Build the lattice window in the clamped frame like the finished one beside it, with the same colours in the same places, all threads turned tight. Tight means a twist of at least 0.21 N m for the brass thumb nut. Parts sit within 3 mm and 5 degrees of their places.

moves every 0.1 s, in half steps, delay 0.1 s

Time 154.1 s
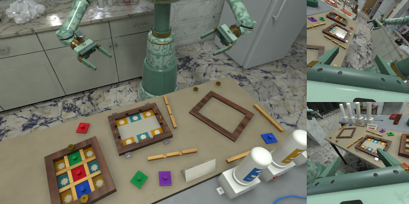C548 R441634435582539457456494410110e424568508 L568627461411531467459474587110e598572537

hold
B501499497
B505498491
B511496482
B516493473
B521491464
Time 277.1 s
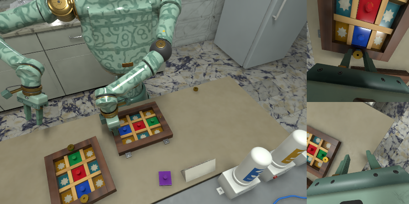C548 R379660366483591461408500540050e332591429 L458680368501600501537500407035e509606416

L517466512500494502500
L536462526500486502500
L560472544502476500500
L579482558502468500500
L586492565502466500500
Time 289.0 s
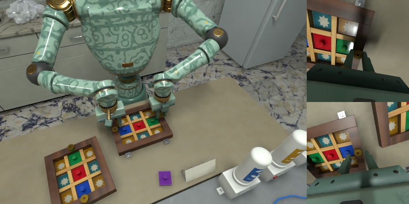C548 R459672370501600502407501463042e391617392 L511680389500600501593500537025e566599428

hold
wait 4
R500512504
R499528506500498500500
R500534504
R500532502
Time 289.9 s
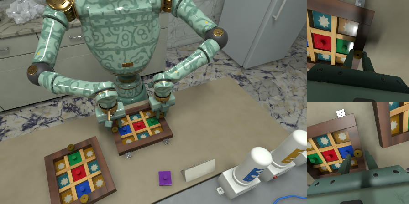C548 R459675370501600502407501463042e391619393 L511680389500600501593500537025e566599428

R500522502
R498512502
hold
hold
hold
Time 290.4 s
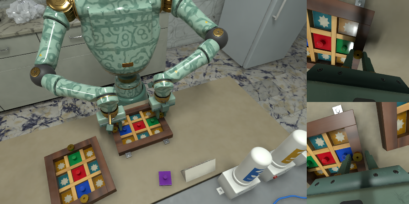C548 R459681370501600502407502463042e391622395 L511680389500600501593500537025e566599428

R500500500500546498460 L500498502500544500500
R500500500500590498460 L500498502500588500500
R500498500502606500467 L500498502500602500500
R498498500502610500500 L500500502500604500500
R500498500500610500500 L500500500500604500500
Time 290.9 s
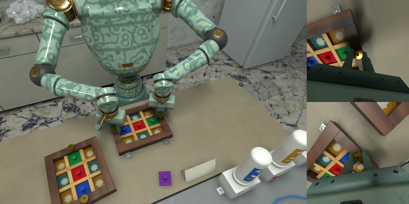C548 R459681370501600502403501525026e391621394 L511680389500600501597500477025e566600428

R500498502500610500500 L500500500500606500500
R500498502500608500500 L500498500500604500500
R500498500500608500500 L500498500500606500500
R500498500500608498500 L500498500500606502500
R500498500500610500500 L500498500500604502500
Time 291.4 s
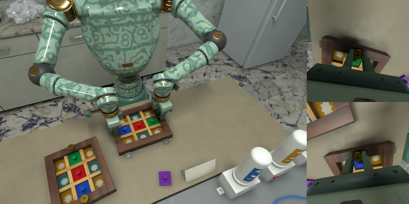C548 R459681370501600502470498595025e391620393 L511680389501600502534501406025e566603429

R500498500500610500500 L500498500500604502500
R500498498500608498500 L500500502500606500500
R500496498500608498500 L500500502500606500500
R500496498500610500500 L500500500500606500500
R500496498500610498500 L500500500500606502500
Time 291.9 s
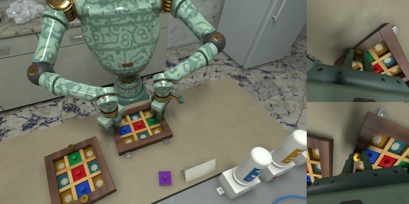C548 R459681371501600502565498576025e390619393 L511680389501600502441502419025e567605430

R500496498500610498500 L500498500500606502500
R500496496500608500500 L500498500500604502500
R500496496500610498500e500500500 L500500500500606500500
R500496496498610498500 L500500500498604500500
R498496496498608500500 L500498500500604502500
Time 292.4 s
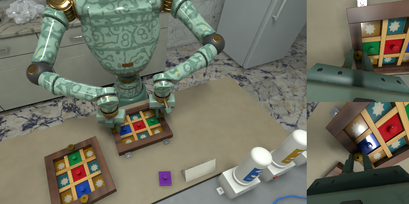C548 R459681371501600503599499483025e391618392 L511680389501600502400501505025e566607431

R498496496500610500500 L500498500500606502500
R498496496498602500500 L500500500500604502500
R498496496498564500500 L500500502500606500500
L500498500500598500500
R498496498498504500500 L500498500500560500500
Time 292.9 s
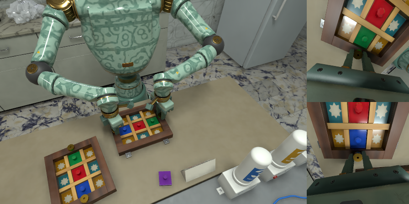C548 R459681371501600503557501418025e391617392 L511680389500600501449499586025e567610432

L500500500500522500500
hold
hold
R500500500500500500500
hold
hold
L500498500
R500500500500500500500
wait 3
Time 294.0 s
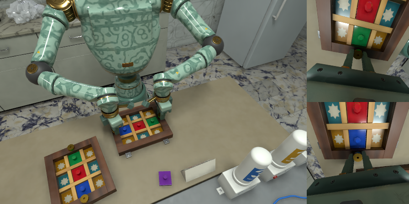C548 R459681371501600503556502417025e391616392 L511680389500600501465499594025e566610432

R500500500500492500511 L500498500500494500511
R498498498498452500500 L500500500500456500500
R498496498498412500500 L500500500500414500500
R498496500500394500500 L500498502500394498500
R500498502500388500500 L500498502500390498500
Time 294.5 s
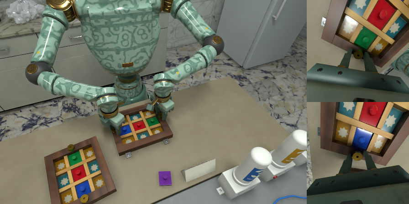C548 R459681370501600502586500449036e390617392 L511680389500600501429499571036e567610432

R500500502500390500500 L500500502500390500500
R500500502498392502500 L500500502500390500500
R500498500498390502500 L500498502500390498500
R500498500500390500500 L500498500500392498500
R500500500500390500500e501510506 L500500500500390498500
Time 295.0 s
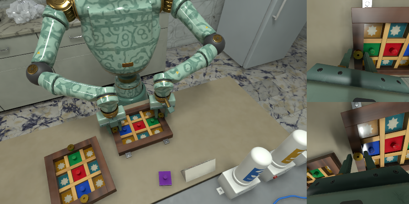C548 R459681370501600502588498548036e390618392 L511680389500600501403501476036e567608431

R500500502500390500500 L500500500500390500500
R500500502500390502500 L500498502500390500500
R500498500498390502500 L500498502500390498500
R500498500498390500500 L500500500500390498500
R498500502500390500500 L498500500500390498500
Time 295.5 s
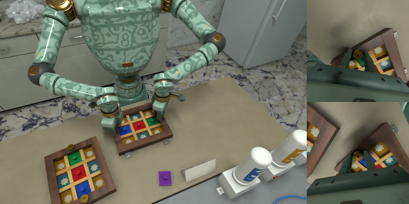C548 R459681370501600502504498600036e391619393 L511680389500600501471501404036e567606431

R500500502500390502500 L500498502500390498500
R500498500500390502500e504510504 L500498502500390500500
R500498500500390500500 L500498500500390500500
R500500502500390500500 L500500500500390498500
R500500502498390500500 L500500500500390498500
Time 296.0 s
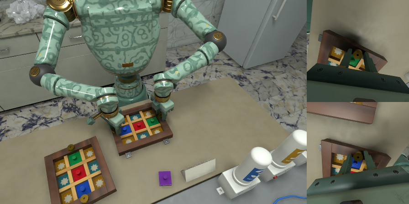C548 R459681370501600502417500555036e391621394 L511680389500600501567501426036e567604430

R500500500498390500500 L500498502500390500500
R500498500500390500500 L500498502500390500500
R500498502500392500500 L500500502500390498500
R500498502500390500500 L500500500500390498500
R498500500500390500500 L500498500500392500500
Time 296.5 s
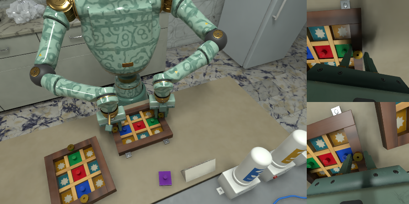C548 R459681370502600502409502458036e391621394 L511680389501600502598499519036e566601429

R500500500500390500500 L500498502500390500500
R500500502498390500500e501510506 L500498502500388498500
R500498502498390500500 L498500500500390498500
R500500502500404500464 L498500500498406500464
R500500500500482500500 L500498502498482500500
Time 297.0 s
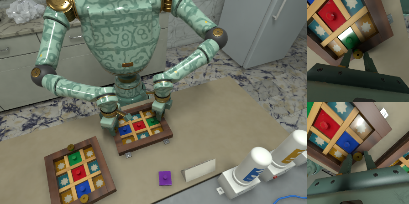C548 R459681370502600502489502401036e391623395 L511680389500600502536498593035e566599427

R500500500500564500500 L502498500500562500500
R500498500500602500500 L500498500502602500500
R500498500500610500500 L500498500500612502500
R500498500500610500500 L500498500500610502500
R500498500500612500500 L500498500500610500500
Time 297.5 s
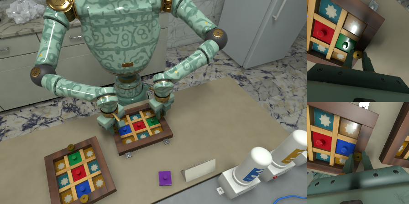C548 R459681371501600502432502427025e391622395 L511680389500600501585499553025e566600428

R500498500500612500500 L500498500500610500500
R500498498500610500500 L500498500500610502500
R500498498500608498500 L500498500500610502500
R498498498500608498500 L500498500500608502500e502502502
R498498498500610500500 L500498500500610502500
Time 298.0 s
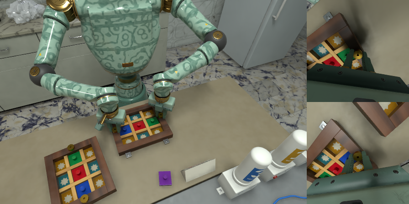C548 R459681371501600502402501522025e391621394 L511680389500600501589500454025e566603429

R498498498500610500500 L500498500500610502500
R498498498500610500500 L500498500500610502500
R498498498500612500500 L500498500500610502500
R498498498500610498500 L500498500500608502500
R498498498500610498500 L500498500500610500500
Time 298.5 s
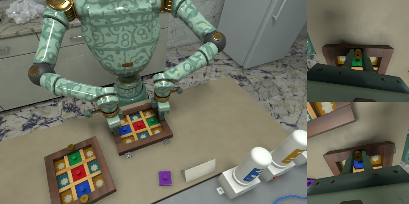C548 R459681371501600502469498595025e391620393 L511680389500600501507501400025e567604430

R498498500500610500500 L500498500500610500500
R498498500500610500500e500500500 L500498500502610500500
R498498500500610500500 L500498500500610500500
R498496500500610500500 L500498500500612502500
R498496500500610500500 L500498500500612502500
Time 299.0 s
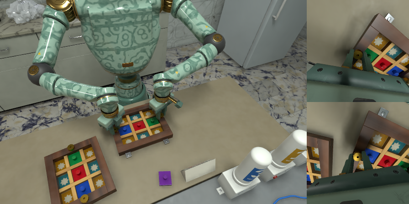C548 R459681370501600502565498576025e391619393 L511680389500600501418501442025e567607431

R498496500500610498500 L500498500500610500500
R498496500500612498500 L500498500500610500500
R498496500500610498500 L502498500500610502500
R500496500500610498500 L502498500500610502500
R500496500500610498500 L502498500500610502500
